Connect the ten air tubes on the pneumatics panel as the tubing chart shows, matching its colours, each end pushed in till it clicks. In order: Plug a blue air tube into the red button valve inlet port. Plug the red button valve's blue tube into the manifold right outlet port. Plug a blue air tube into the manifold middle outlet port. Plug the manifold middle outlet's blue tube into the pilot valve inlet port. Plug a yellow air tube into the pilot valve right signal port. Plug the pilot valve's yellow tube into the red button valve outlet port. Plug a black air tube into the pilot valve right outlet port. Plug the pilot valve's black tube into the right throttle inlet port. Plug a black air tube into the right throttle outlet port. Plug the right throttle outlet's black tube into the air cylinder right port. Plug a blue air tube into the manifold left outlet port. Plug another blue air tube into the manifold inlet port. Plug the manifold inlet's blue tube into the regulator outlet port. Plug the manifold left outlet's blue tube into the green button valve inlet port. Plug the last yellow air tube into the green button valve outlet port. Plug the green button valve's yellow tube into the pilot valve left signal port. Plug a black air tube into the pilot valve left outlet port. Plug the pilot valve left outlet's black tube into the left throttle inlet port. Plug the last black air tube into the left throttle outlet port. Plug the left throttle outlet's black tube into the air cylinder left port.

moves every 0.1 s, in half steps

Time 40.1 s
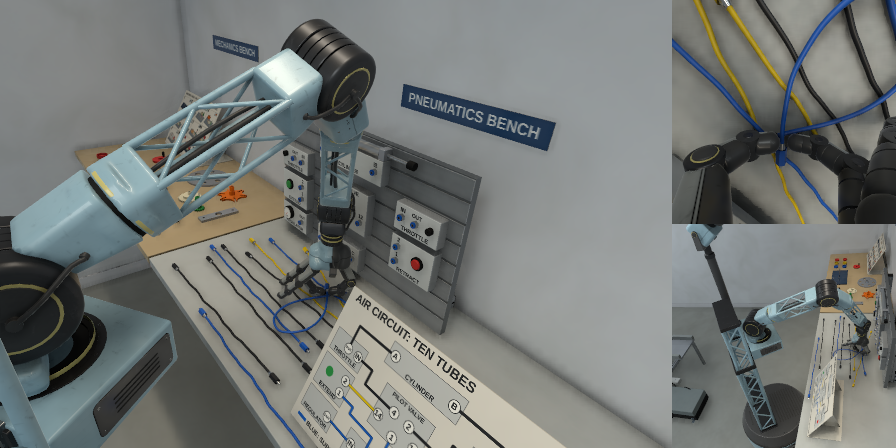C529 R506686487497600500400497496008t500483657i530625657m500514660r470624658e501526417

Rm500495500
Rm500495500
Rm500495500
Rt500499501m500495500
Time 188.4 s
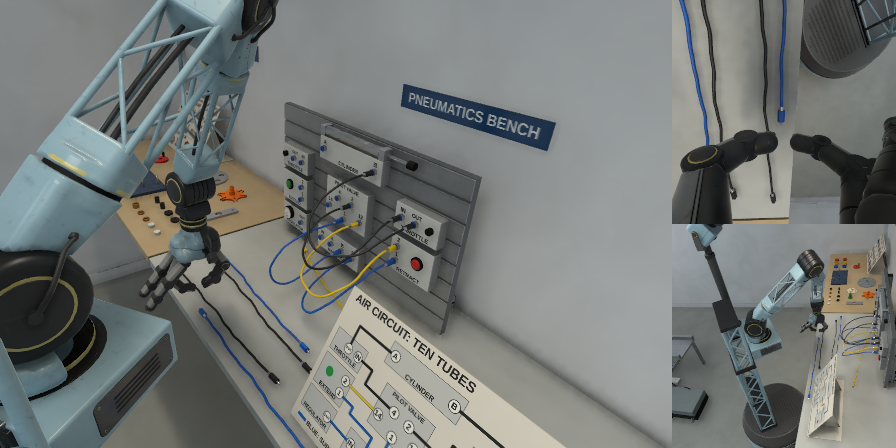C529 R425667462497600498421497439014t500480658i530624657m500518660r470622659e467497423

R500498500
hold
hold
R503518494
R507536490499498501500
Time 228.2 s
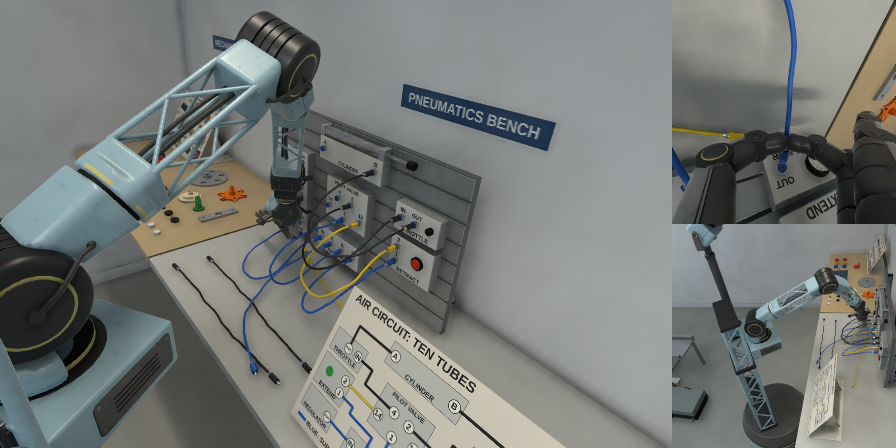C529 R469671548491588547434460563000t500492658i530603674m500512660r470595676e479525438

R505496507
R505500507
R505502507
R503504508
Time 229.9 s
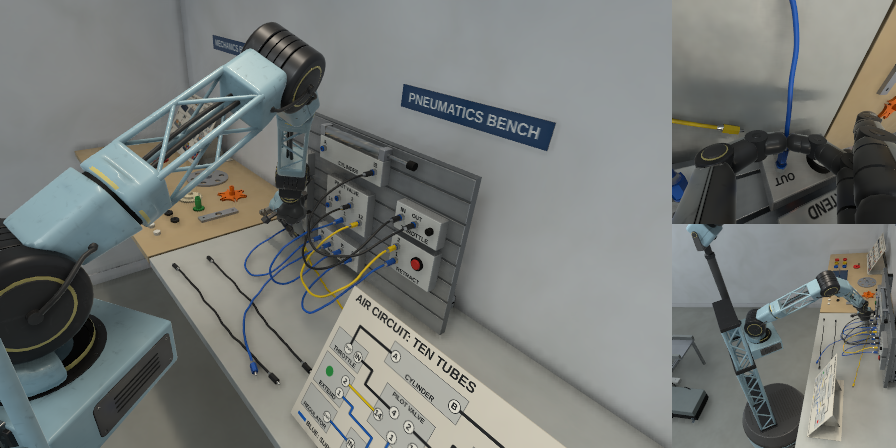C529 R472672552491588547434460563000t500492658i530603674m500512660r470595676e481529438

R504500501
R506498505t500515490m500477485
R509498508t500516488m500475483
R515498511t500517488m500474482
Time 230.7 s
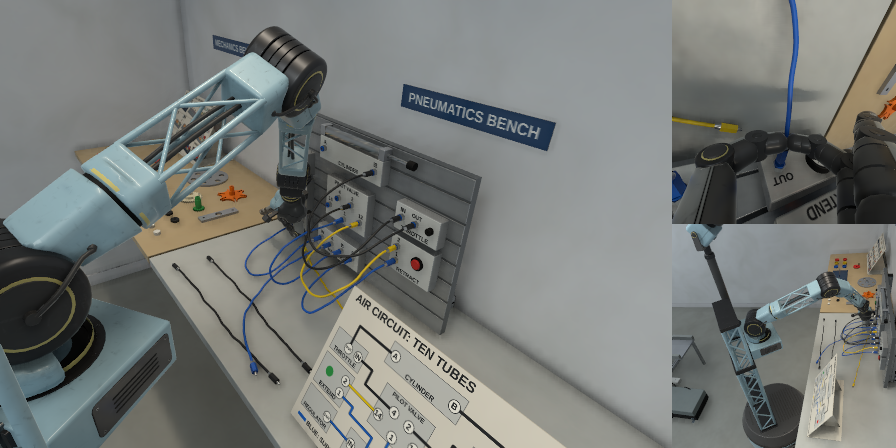C529 R472672553491588546433460563000t500492658i530603674m500513660r470595676e482531438

R525494514
R525498514
R519500515
hold
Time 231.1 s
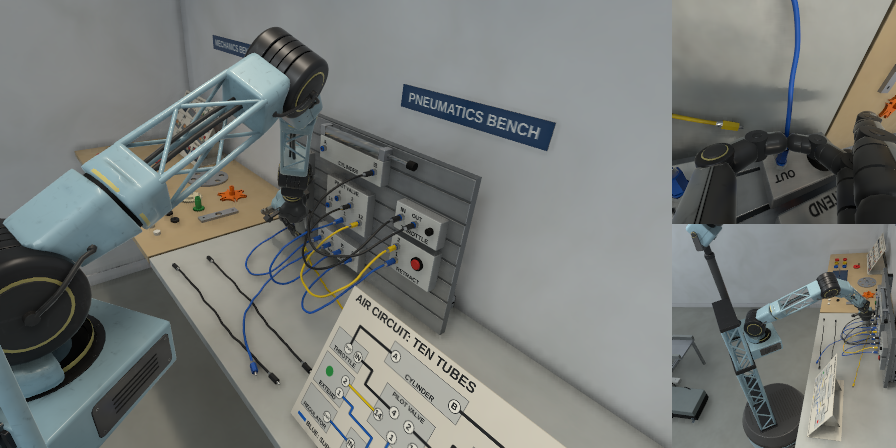C529 R473671553491588546433460563000t500492658i530603674m500513660r470595676e483531438

hold
R509498508t500514489i500504498m500476484r500503499
R501498501t500504495i500513491m500487492r500514493
R500500500t500493498i500519486m500500498r500521487
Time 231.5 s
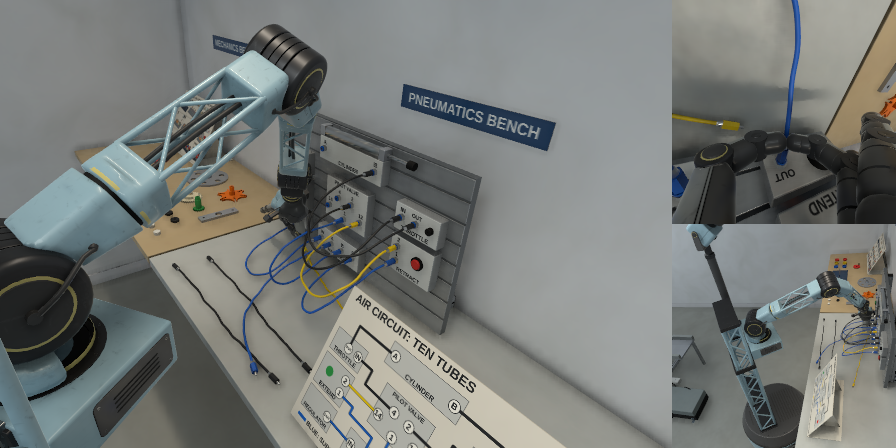C529 R473671553491588547434460563000t500491658i530607671m500512660r470599674e482530438

Rt500489499i500514490m500505500r500523485
R500500500t500489500i500508493m500507501r500517487
R497500500i500506495r500510492
Rt500497501i500505496m500502501
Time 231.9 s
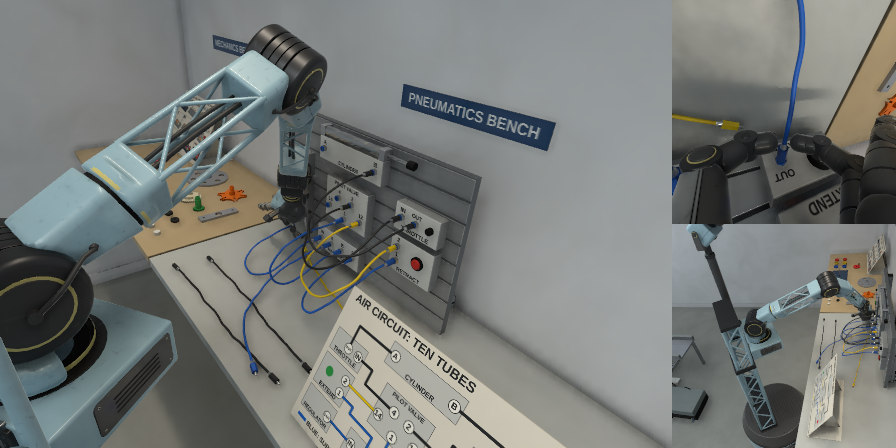C529 R473671553491588547434460563015t500480657i530620661m500518660r470621660e482530438

Rr500505496
R500498497i500503497
R498480482r500502498
R491460462497504500500
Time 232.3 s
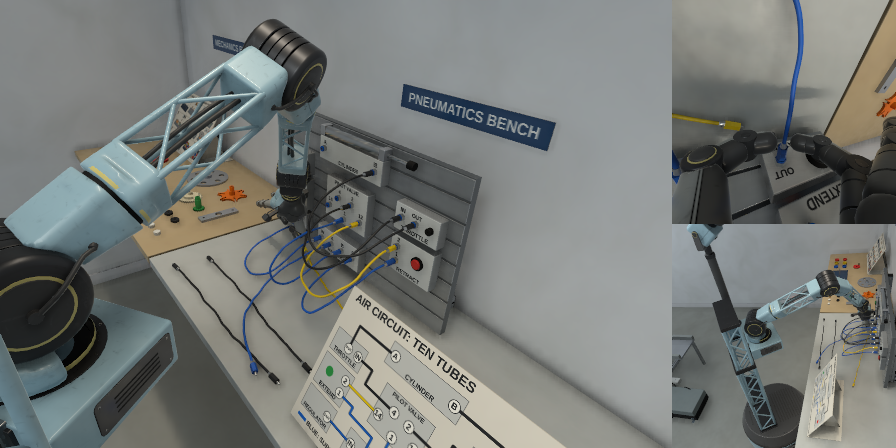C529 R472669551492588547434460563015t500480658i530624657m500518660r470625657e482528437

R479446437494512500500e465418473
R464444421491518498500e446404473
R455446413489522498500e427400474
R452452410487526499500e404404480
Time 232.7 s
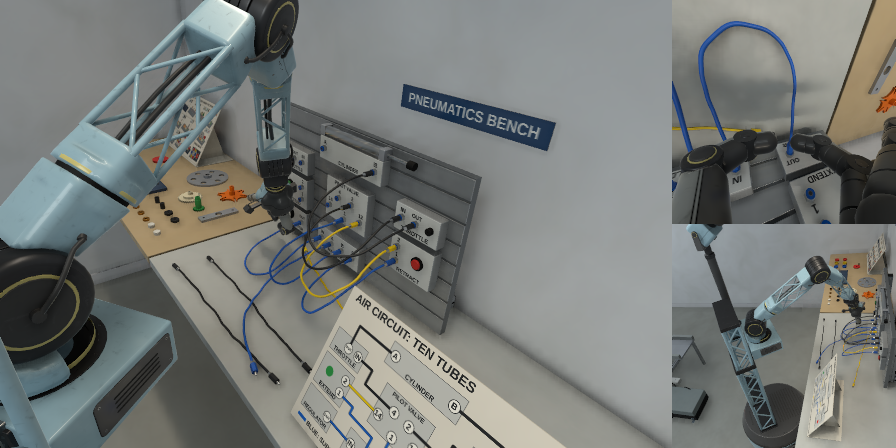C529 R465657533499590543444464575015t500480658i530625657m500518660r470625657e470508431

R448456409486530498500e389408483
R443456402483532498500e381412479
R441454398483536498500e385420469
R441454395483538501500e399428459
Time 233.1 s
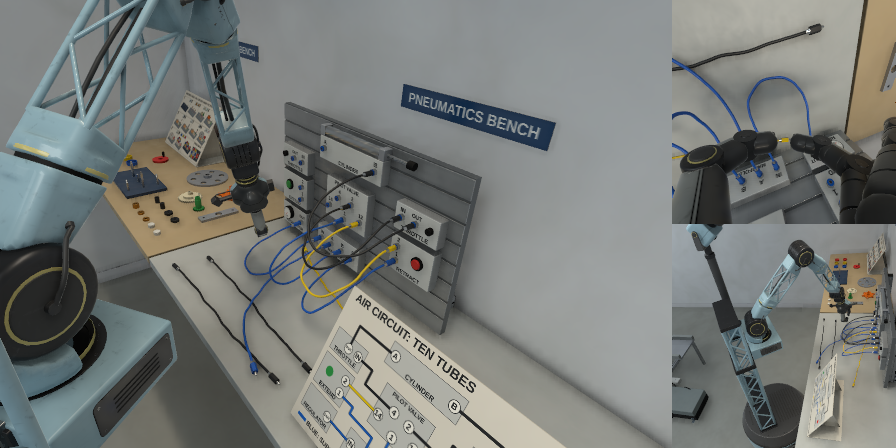C529 R452648512508594533465472589015t500480658i530625657m500518660r470625657e446489426

R445458394482540502500
R452464389480544504500
R465474384479550505500
R482486383480558507500
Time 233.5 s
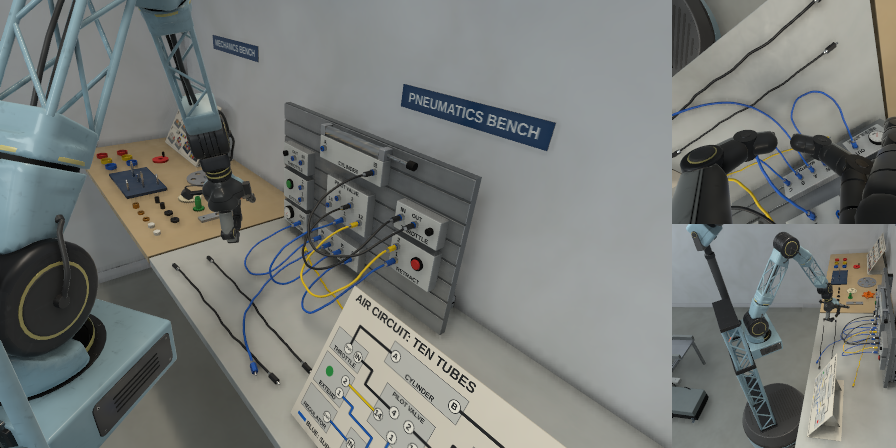C529 R444641487513598517499483599015t500480658i530625657m500518660r470625657e430477415

R497500387479562508500
R509510392479562511500
R522518396481564512500
R529524397485564513500
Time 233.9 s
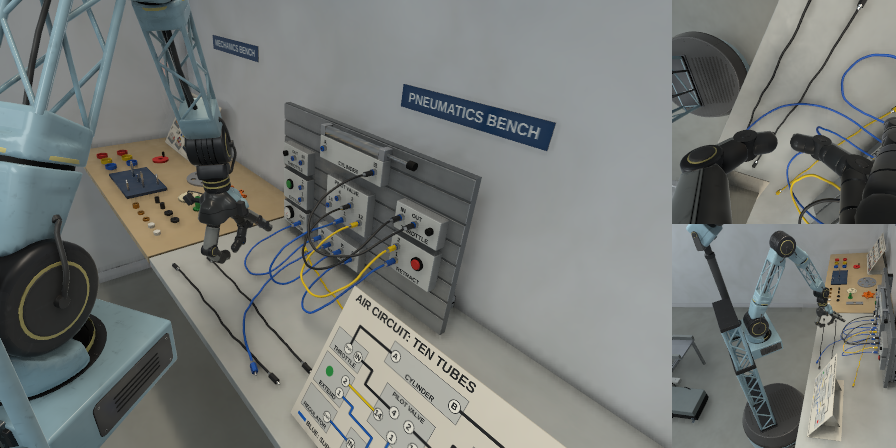C529 R446643463509600499546497589015t500480658i530625657m500518660r470625657e429473410

R535530396488564513500
R540538393489562515500
R545546395495558514500
R549552401498552511500
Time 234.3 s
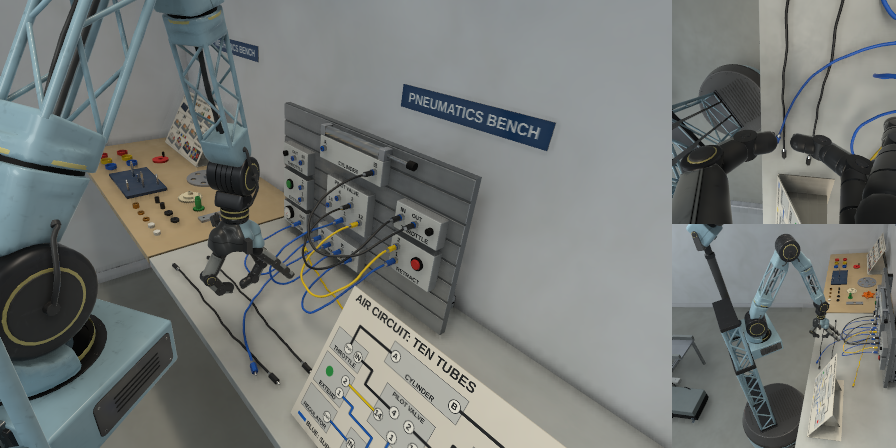C529 R455652440496600493580507559015t500480658i530625657m500518660r470625657e441475408

R552558407500544508500
R554566414502538504500
R552564423501530501500
R536546446503520500500
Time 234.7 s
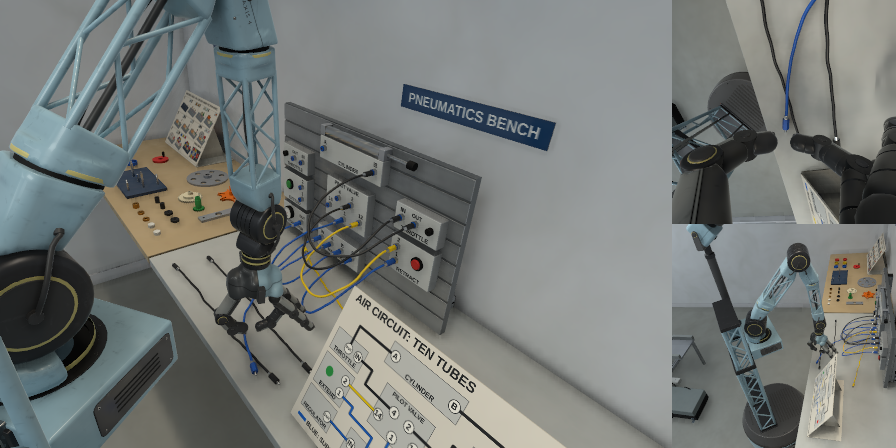C529 R465665424491600496592510538015t500480658i530625657m500518660r470625657e462483408

R520526469501510499500
R508512485501504499500
R503506494
hold
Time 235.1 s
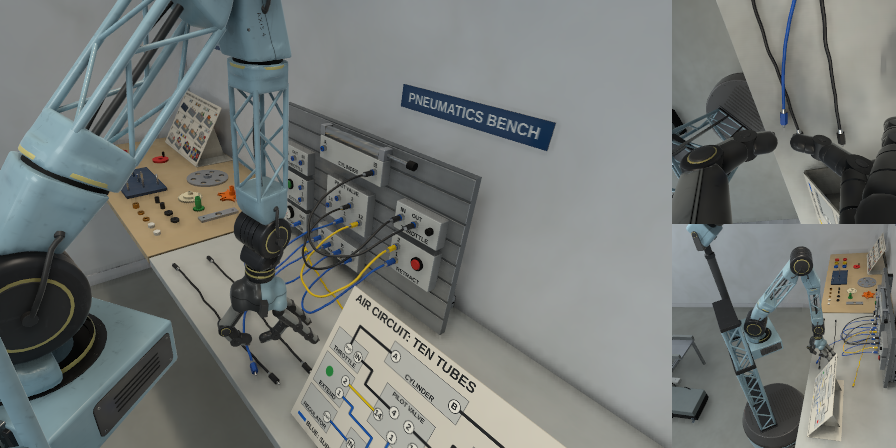C529 R468669420492600497594509533015t500480658i530625657m500518660r470625657e468486407

hold
hold
R495518506501498496500m500499499
R489538512502496489500t500502499i500498502m500496498r500497502
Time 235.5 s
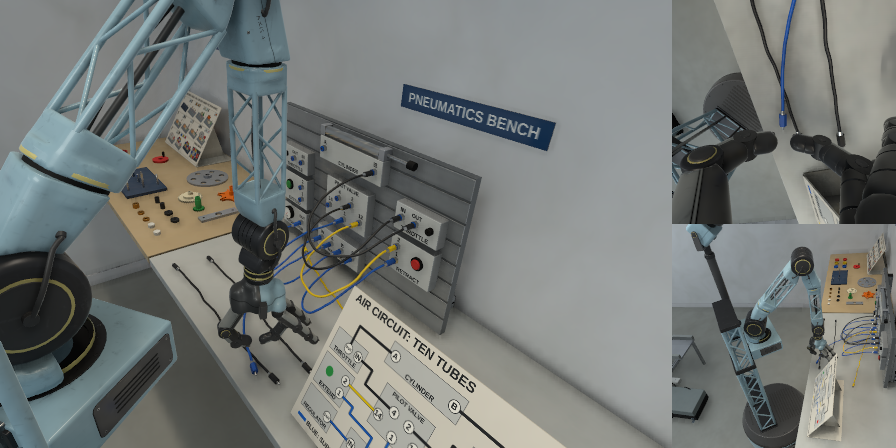C529 R468671421494600498594506534014t500480658i530625657m500517660r470625657e468487409

R482554519505494483500t500502500i500501500m500499500r500499500
R480562522508492480500t500502499i500499501m500498499r500500501
R484560518506494481500t500501500i500500499m500501501r500502499
R489550512504496487500
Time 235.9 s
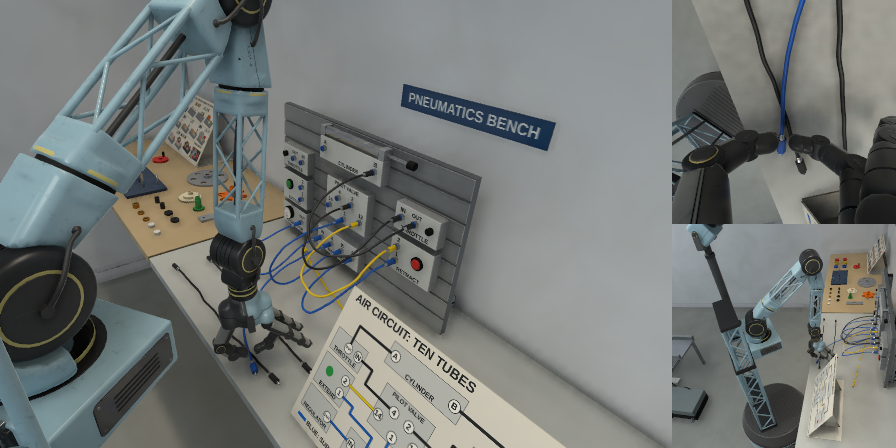C529 R464684425506600502592494539011t500481658i530621660m500516660r470625657e461498429

R495534506504498493500i500504496
R499518501503498497500i500505496
hold
hold
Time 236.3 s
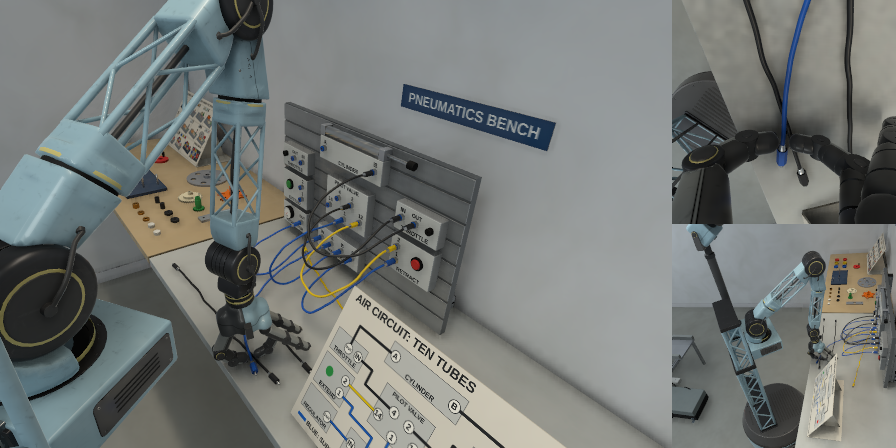C529 R464688425508600503591491539012t500481658i530624658m500516660r470625657e460504435

Ri500501499
hold
R500502500
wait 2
R497498500
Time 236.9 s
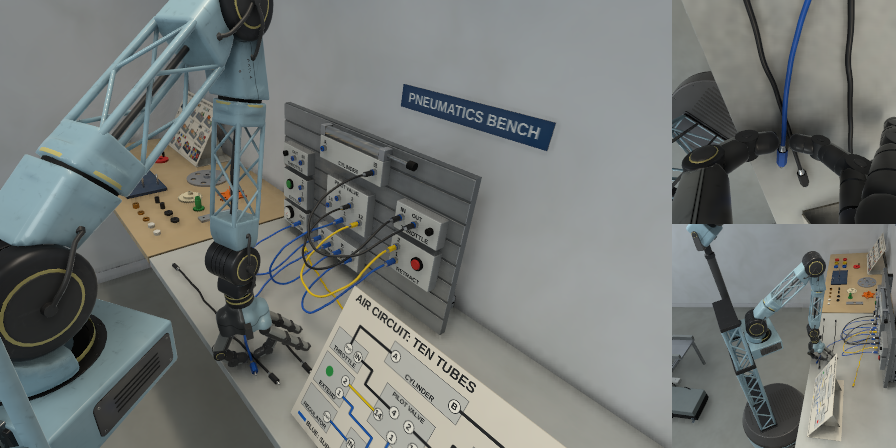C529 R464688425508600503591491539012t500481658i530625657m500516660r470625657e460504435

R494498503t500502500m500498500
Rt500505500m500495500
Rm500495500
Rt500504500m500495500
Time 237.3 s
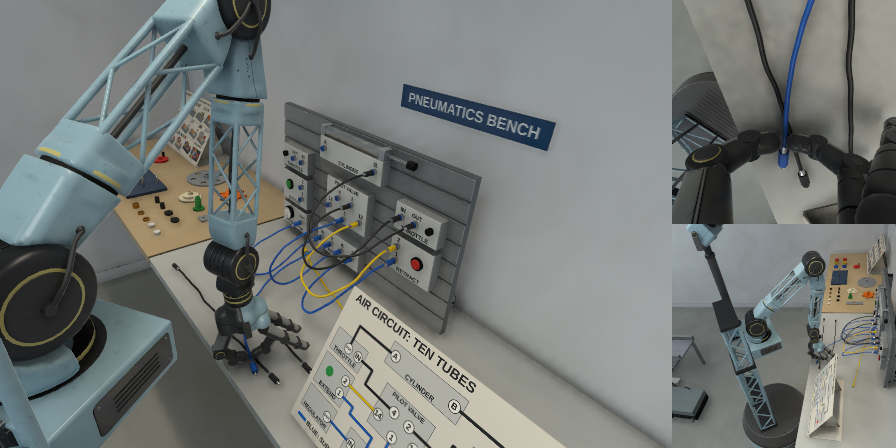C529 R463688426508600503591491539004t500485658i530625657m500513660r470625657e459504435

Rt500504500m500495500
Rt500504500m500495500
Rt500504500m500495500
R500492500t500505499m500494499
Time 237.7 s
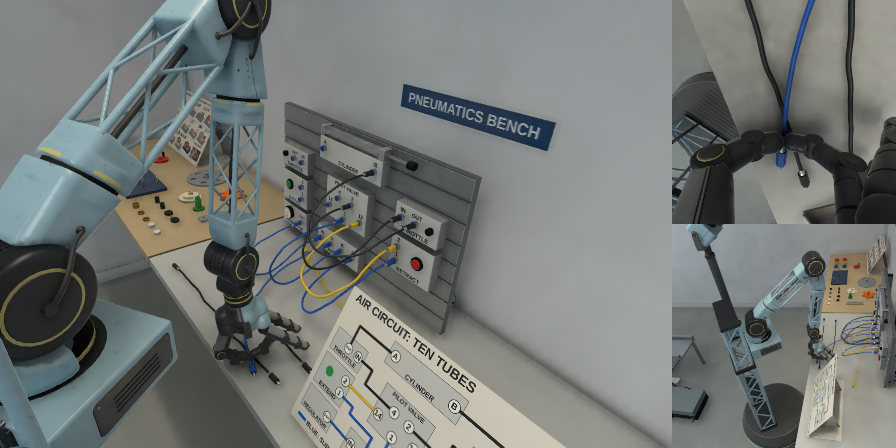C529 R463688426508600503591491539000t500488659i530625657m500509661r470625657e459504435

R497482500t500503499m500498499
R488472495t500507495i500497502m500488493r500498501
R483466492t500513491i500494505m500479485r500495504
R486478495t500518487i500493506m500472479r500493506
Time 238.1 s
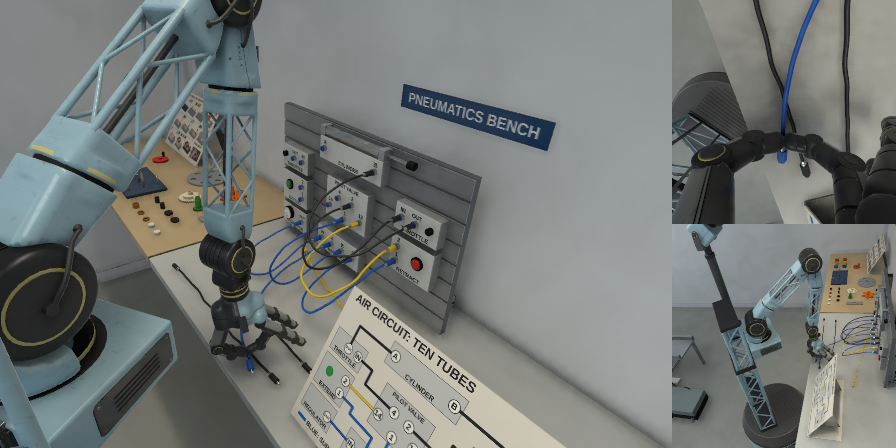C529 R461682425508600503591491539000t500488659i530622659m500509662r470622659e455498432

R494492497i500492506r500492506
Ri500492506m500472479r500492506
Ri500492506r500492506
R500500500i500492505r500492505
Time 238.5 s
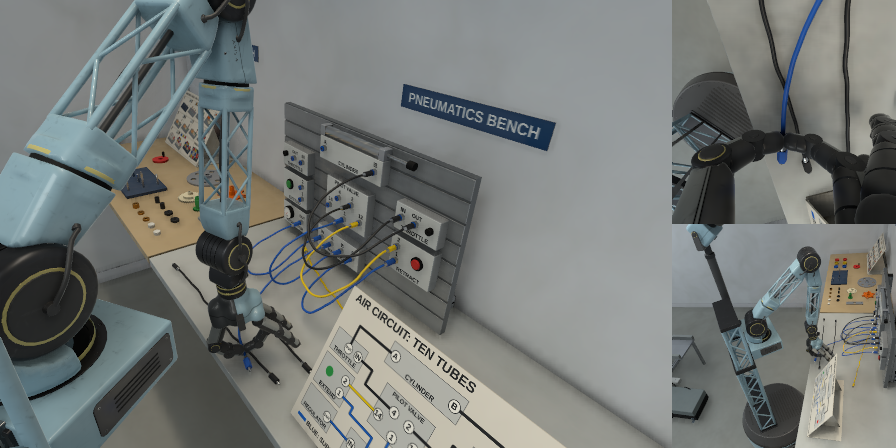C529 R460681425508600503591491539000t500488660i530613666m500508662r470614666e455497431

Ri500492505r500492505
Ri500492505r500492505
Ri500492505r500492505
R499498501i500493504r500493504
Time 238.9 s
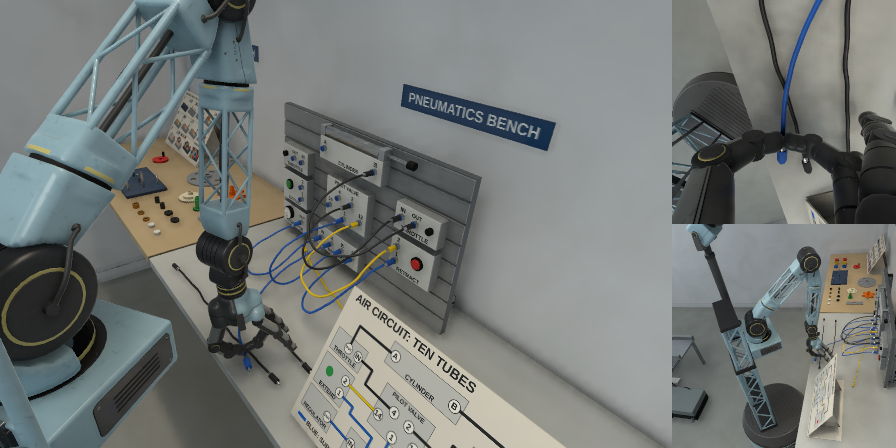C529 R460681425508600503591491539000t500488660i530602673m500508662r470603673e455497431

R491484516497496503500i500496502r500496502
R480464533495490509500r500498501
R468436550492482512500i500498500r500498501
R459418560489474509500t500519486i500498501
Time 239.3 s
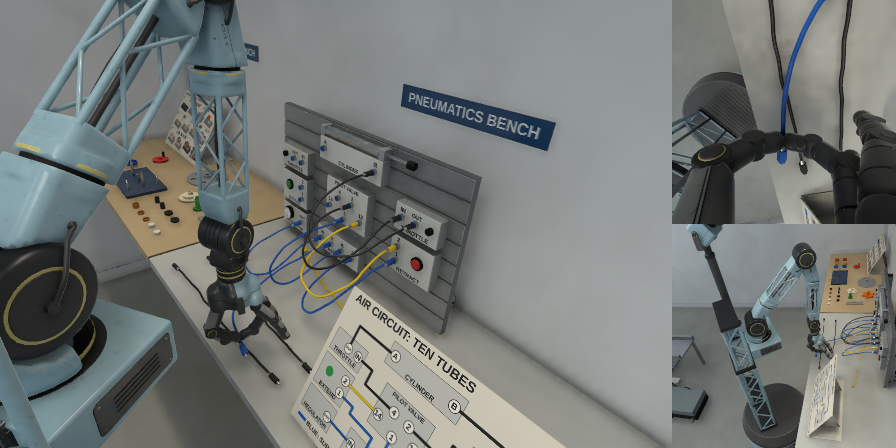C529 R456674431503600500589498546000t500488660i530598675m500508662r470598675e448489426

R453414555490472502500i500497501
R453420546491474498500r500499500e406442452
R458424546493472493500e425452451
R463426564494460489500r500499500e433462458
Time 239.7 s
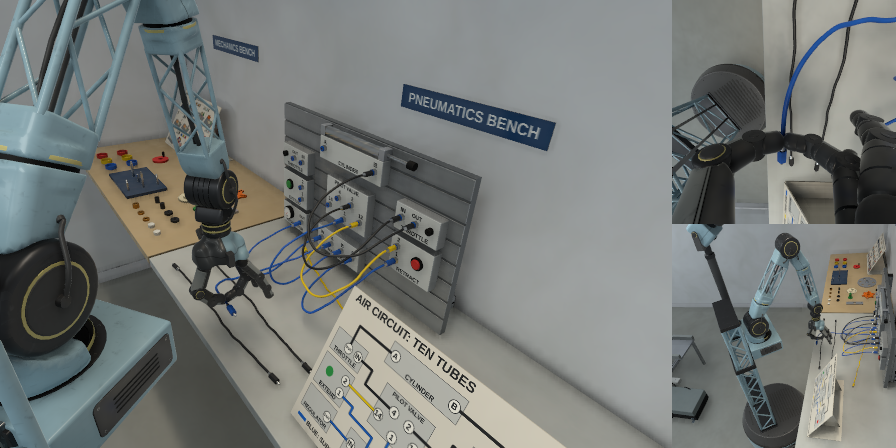C529 R446656442505600495577500564000t500488660i530595676m500508662r470597676e429476415

R469432591495450485500r500498501e437476475
R481454610496442483500e450496501
R496474621498438485500
R507490623498440487500
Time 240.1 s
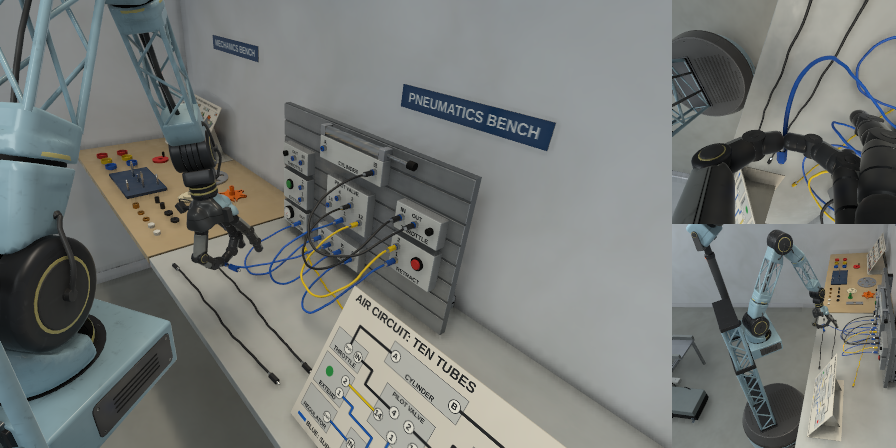C529 R442645464518598497544495590000t500489660i530595676m500508662r470595677e419475414

R514498624502442489500
R520502624504442490500
R524504622505444491500
R528508620507446493500
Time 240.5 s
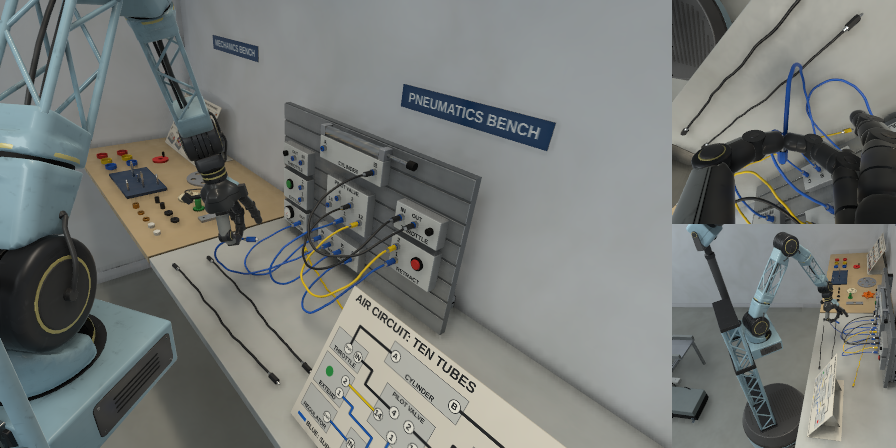C529 R446645491525597507502492600000t500489660i530595676m500508662r470595677e420481424

R533510619507448493500
R535510619507450495500
R537510617508450497500m500471478
R539512617508450497500
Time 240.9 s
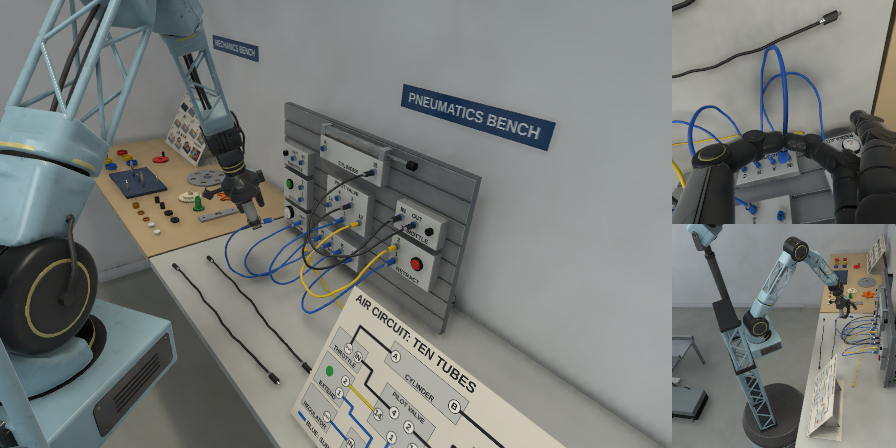C529 R452646514524595518468490594000t500489660i530595676m500508662r470595677e430490432

R539514617508450497500
R542518617508452497500
R544522603510460498500
R537520569508476500500
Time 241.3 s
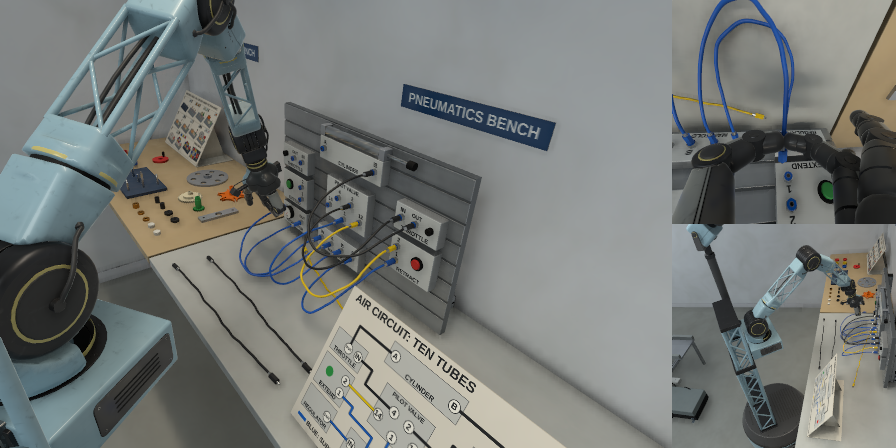C529 R461649540518594529437489577000t500489660i530595676m500508662r470595677e447503440

R524514538504490501500
R512508516
R506506505503498500500
hold
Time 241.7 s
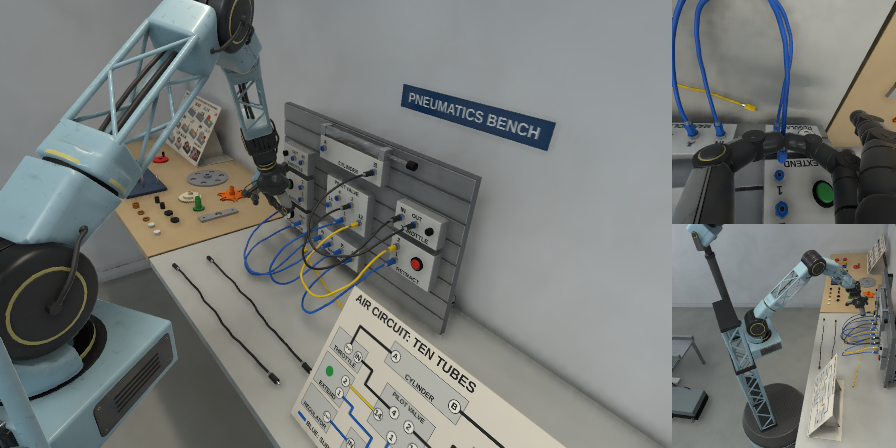C529 R465652547515593532431487571000t500489660i530595676m500508662r470595677e452508442

hold
hold
R501500499
hold
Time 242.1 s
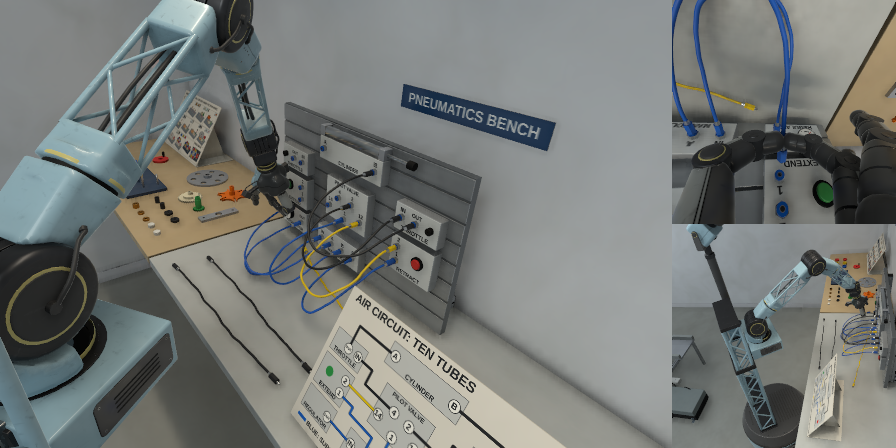C529 R466652547516593533431487571000t500489660i530595676m500508662r470595677e451508442

hold
hold
hold
R503496503
R507494504
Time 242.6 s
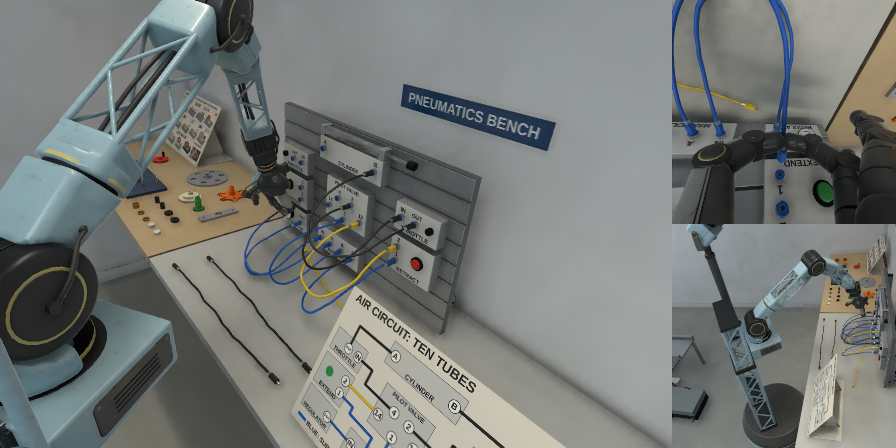C529 R466652547516593533431487571000t500489660i530595676m500508662r470595677e452508441

R507494504
R507494504
R506492505
R506492505
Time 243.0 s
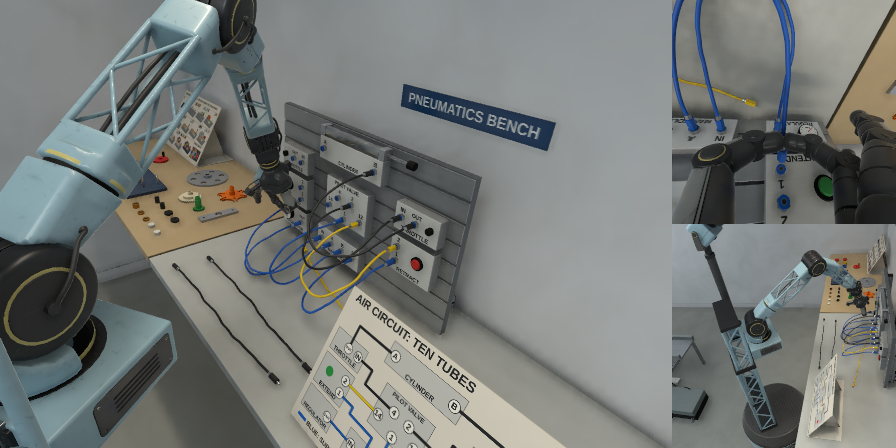C529 R467651548516593533431487571000t500489660i530595676m500508662r470595677e453508441

R506492505
R506494505
R507498507
R507502507
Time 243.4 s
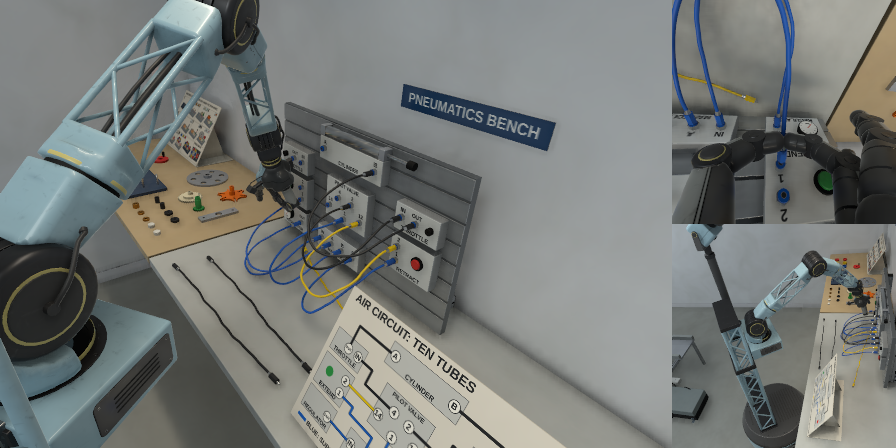C529 R469649550515593533431487571000t500489660i530595676m500508662r470595677e454509441

R507504507
R507504507
R507502507
R507502507e513508501
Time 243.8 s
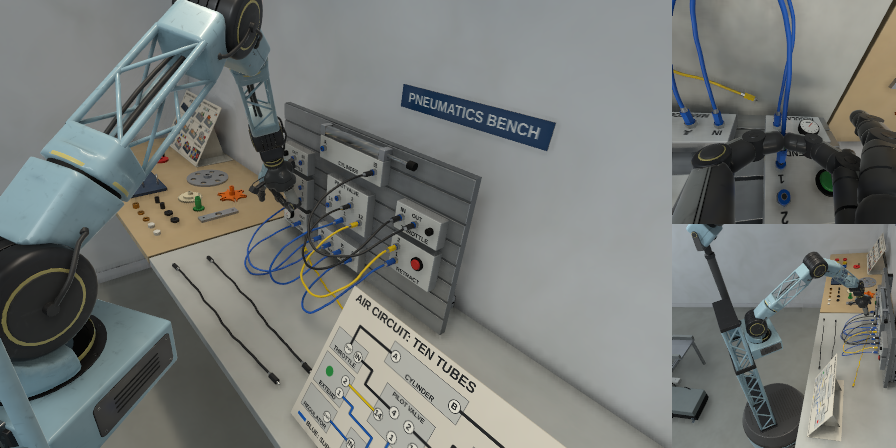C529 R470650551515593533431487571000t500489660i530595676m500508662r470595677e455510442

R509502508
R500500500
hold
hold
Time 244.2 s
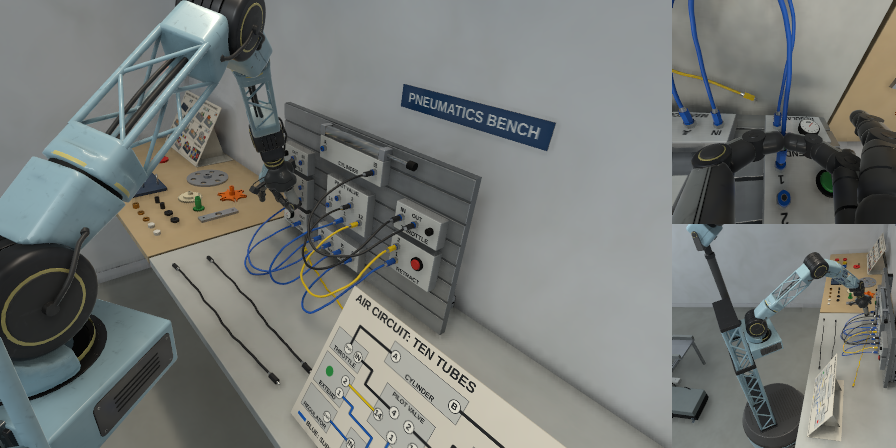C529 R470650551516593533431487571000t500489660i530595676m500508662r470595677e456511442

hold
R501500501
hold
hold
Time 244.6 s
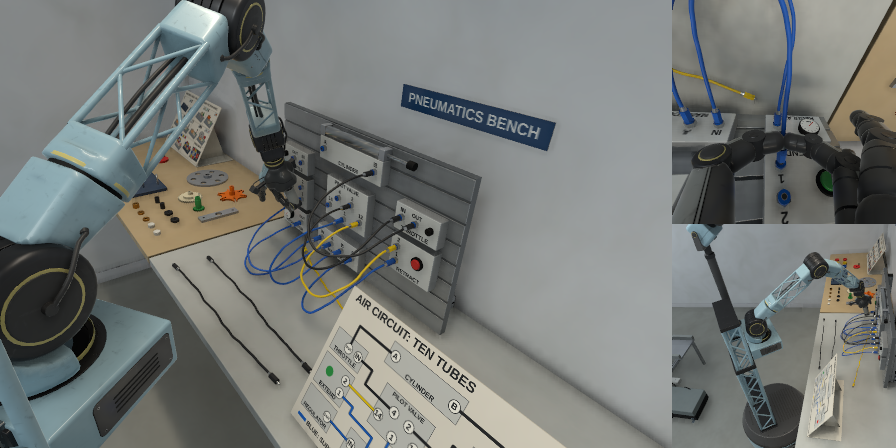C529 R471650551516593533431487571000t500489660i530595676m500508662r470595677e456511442

R501498501
R503494503
R507492507
R512494511
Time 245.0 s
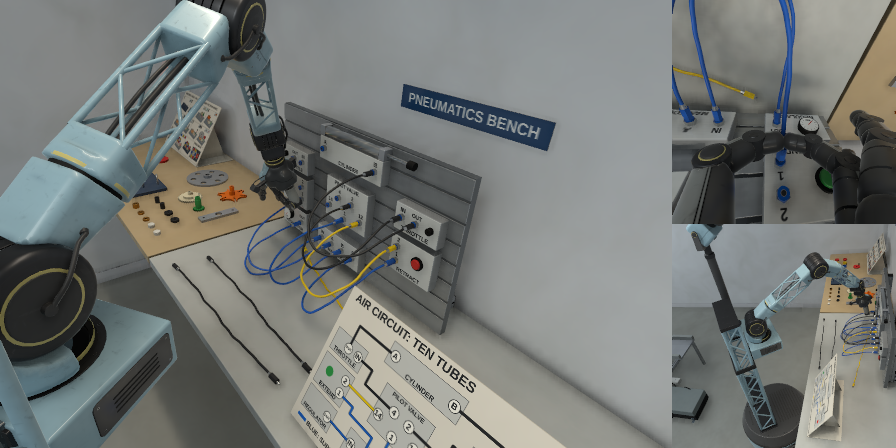C529 R471649552515593533431487571000t500489660i530595676m500508662r470595677e457511441

R515496513
R516494512
R517492511
R519494512
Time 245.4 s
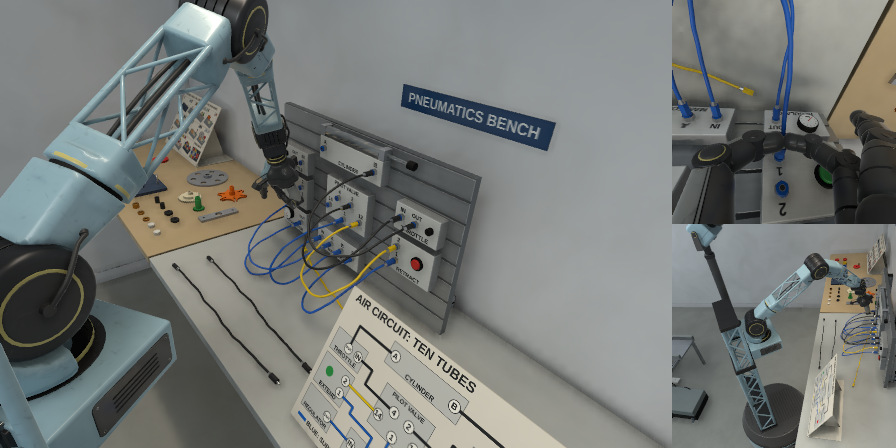C529 R472649553515593533430487571000t500489660i530595676m500508662r470595677e458512442

hold
R513500509
R513502509
hold
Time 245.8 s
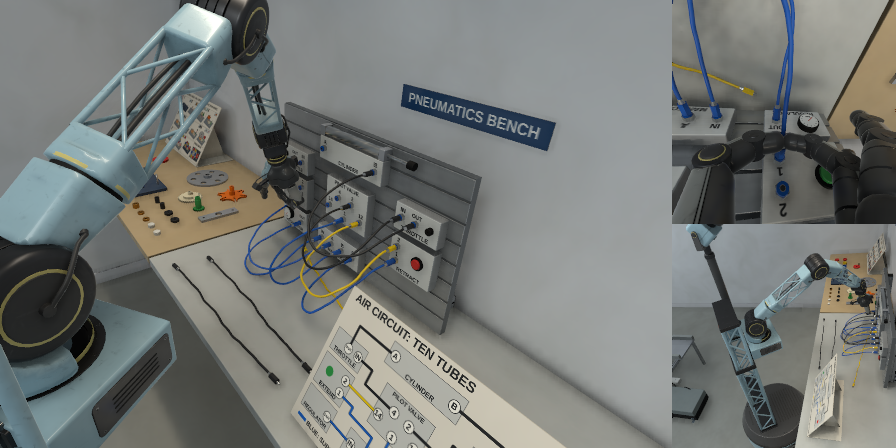C529 R472649553515593533430487571000t500489660i530595676m500508662r470595677e458512442

hold
R507500504t500518487m500472479r500501499
R503500500t500511491i500509496m500481486r500509495
R503502500t500500495i500520489m500498494r500517491
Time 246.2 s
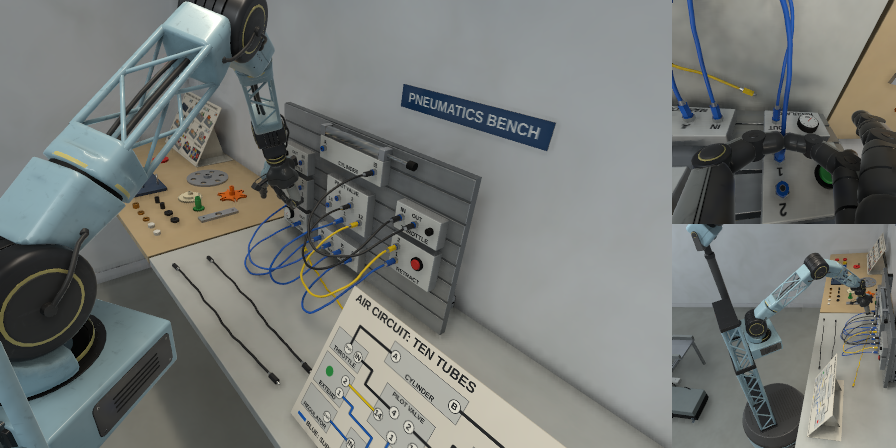C529 R472649553515593533431486571000t500488659i530600674m500508662r470600674e457511442

Rt500492498i500522486m500508498r500522487
Rt500491499i500520486m500510499r500521485
Ri500513490m500510501r500511491
Rt500496501m500504501r500507494
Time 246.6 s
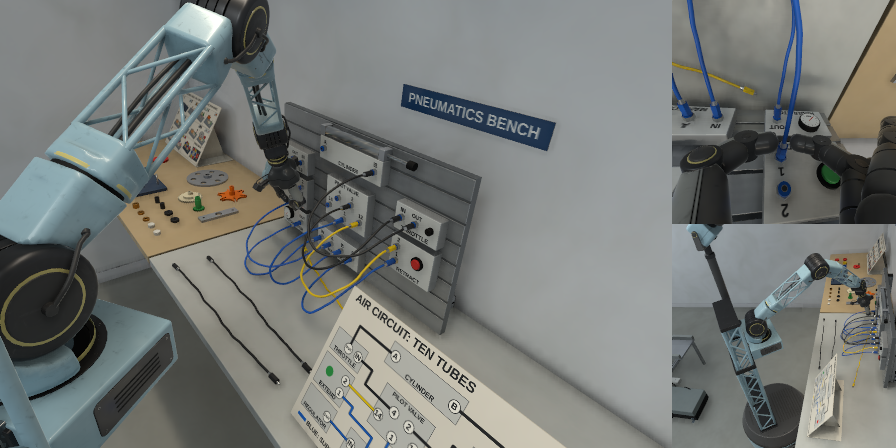C529 R473649553516593533431486571015t500480657i530624658m500518660r470622660e458511442

Rt500499500
R499500499r500502498
R498496496
R491476486
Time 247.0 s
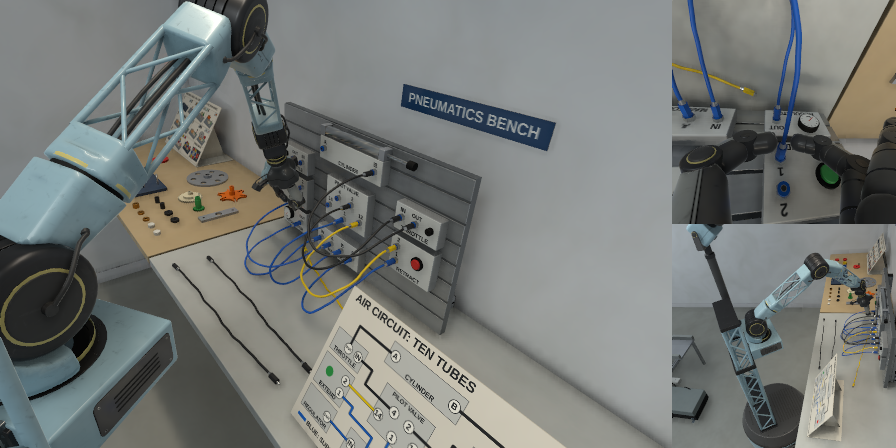C529 R472648553516593533431487571015t500480657i530625657m500518660r470624657e457511441

R480454468
R469434439499500501500
R461422415496500502500
R460422401494500503500
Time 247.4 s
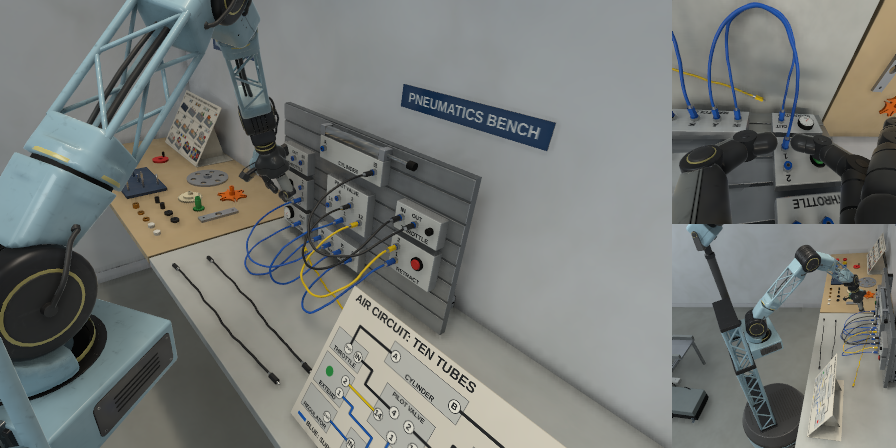C529 R465634538515593532431487571015t500480657i530625657m500518660r470624657e453496431

R460428396494500503500
R461432391494500503500
R461434389494500503500
R461434389493500505500
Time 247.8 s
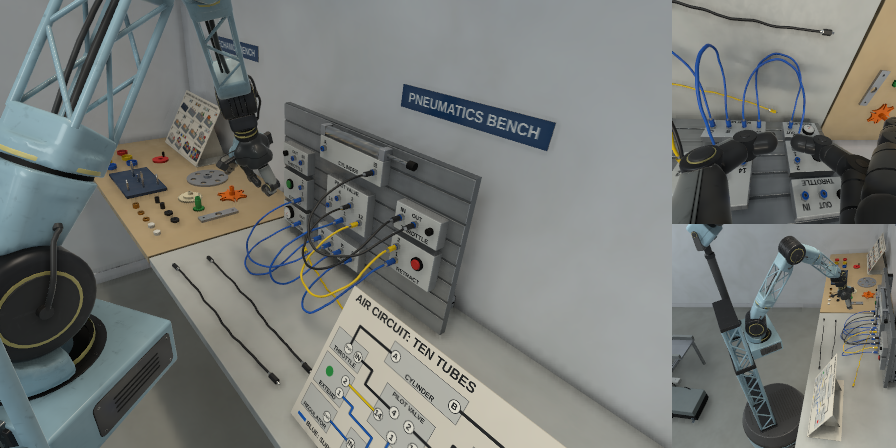C529 R456619514513594531431487571015t500480657i530625657m500518660r470624657e447478411

R462434390492500503500
R462436393492500503500
R463438396
R467442400493502505500
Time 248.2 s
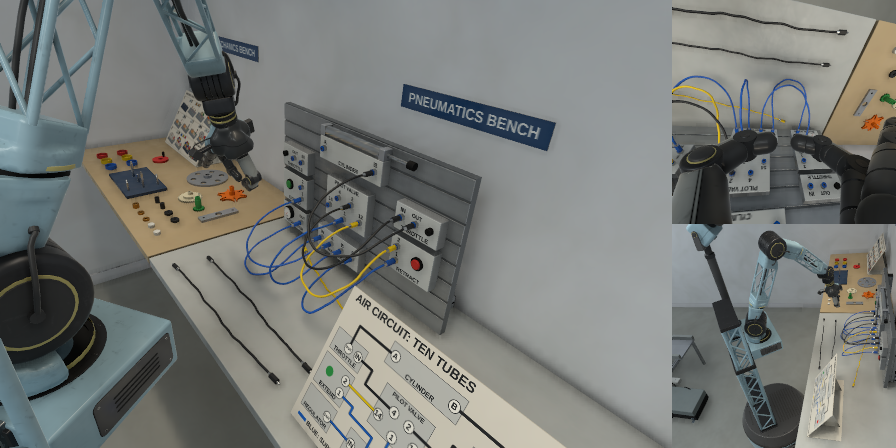C529 R448605491512595528431488571015t500480657i530625657m500518660r470624657e438465388

R471444404493502505500
R490448404493508505500
R515452397493518505500
R546462399493528505500
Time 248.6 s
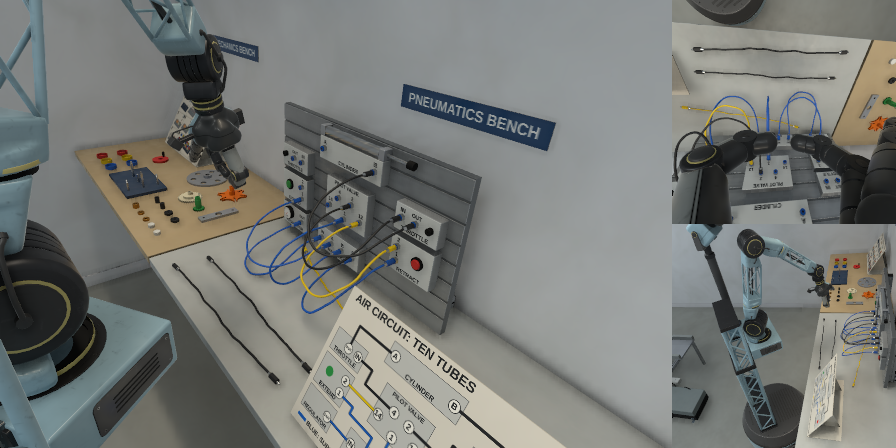C529 R447596472512596524436489576015t500480657i530625657m500518660r470625657e424457367

R579476413493538505500
R604492430493544505500
R620502442494548503500
R625504446496550502500
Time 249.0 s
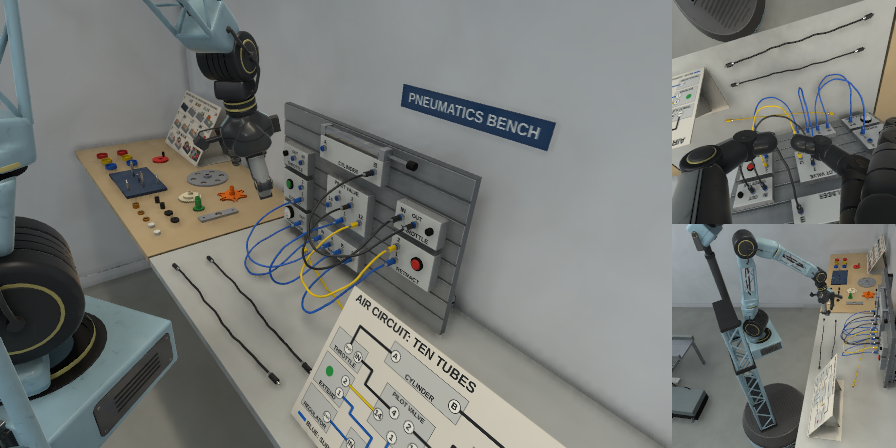C529 R468593456515597517463490592015t500480657i530625657m500518660r470625657e420456360

R625504449496550502500
R625506449496550502500
R626508450497550503500
R627506450499548501500
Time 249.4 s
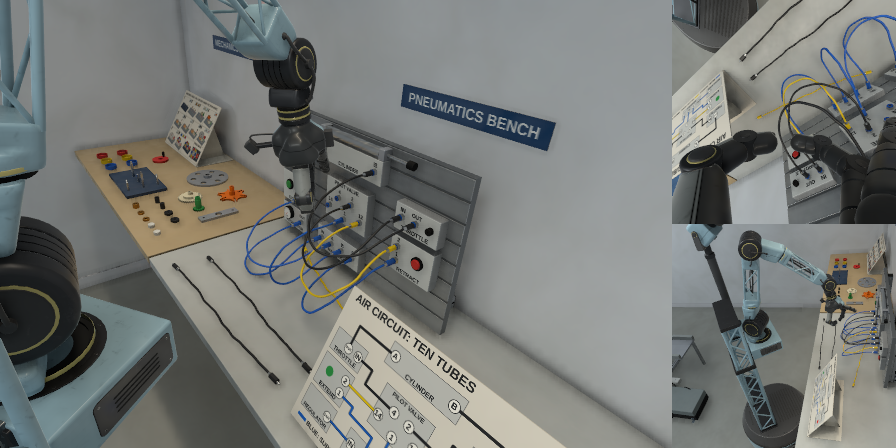C529 R494594444517598509500491600015t500480657i530625657m500518660r470625657e429457362

R625506449499548501500e561512513
R626508447499550501500e567516512
R628508446499550501500e569518514
R625506449499548501500
